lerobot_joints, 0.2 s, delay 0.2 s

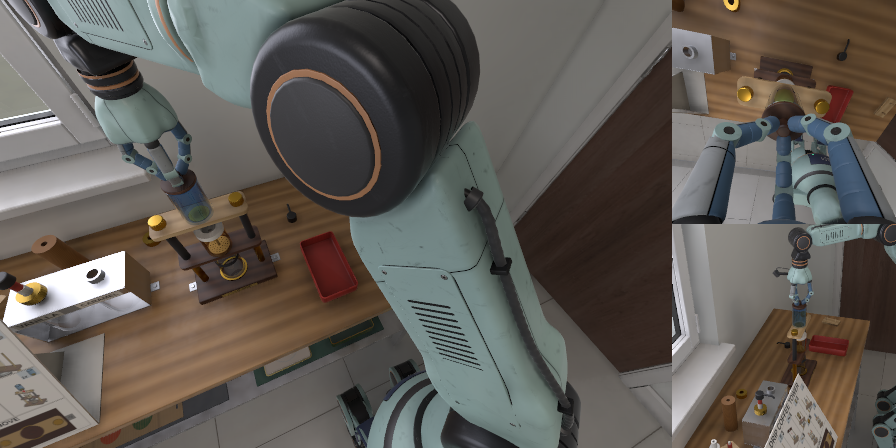R joints -33 24 64 -5 84 144, 469 292 369, 1 1 -100, -35 -94 -1, 13, tips 0 -14 145, 12 7 145, -13 7 145. Torso joints 255. Base. Camera 40 181 713, 53 -23 -81, -40 -92 0
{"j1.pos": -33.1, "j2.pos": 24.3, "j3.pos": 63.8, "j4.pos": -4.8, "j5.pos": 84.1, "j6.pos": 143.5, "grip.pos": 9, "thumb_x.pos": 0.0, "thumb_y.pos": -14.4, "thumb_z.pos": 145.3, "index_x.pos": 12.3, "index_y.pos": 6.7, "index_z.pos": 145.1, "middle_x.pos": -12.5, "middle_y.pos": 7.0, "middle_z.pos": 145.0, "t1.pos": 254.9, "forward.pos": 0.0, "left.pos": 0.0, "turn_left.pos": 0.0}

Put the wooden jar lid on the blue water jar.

{"j1.pos": -33.1, "j2.pos": 24.3, "j3.pos": 64.1, "j4.pos": -4.8, "j5.pos": 83.8, "j6.pos": 143.5, "grip.pos": 0, "thumb_x.pos": 0.0, "thumb_y.pos": -8.9, "thumb_z.pos": 143.0, "index_x.pos": 5.5, "index_y.pos": 3.3, "index_z.pos": 140.9, "middle_x.pos": -5.1, "middle_y.pos": 3.3, "middle_z.pos": 141.7, "t1.pos": 254.8, "forward.pos": 0.0, "left.pos": 0.1, "turn_left.pos": 0.0}
